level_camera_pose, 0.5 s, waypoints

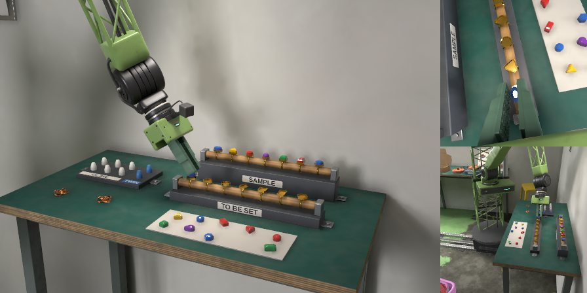R -53 369 977, 52 82 -23, -41 0 -91, 12. Camera 432, 0 30 95, 100 0 0
R487592494552582477459500409012

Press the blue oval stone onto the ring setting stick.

R487596494552582477460500409000
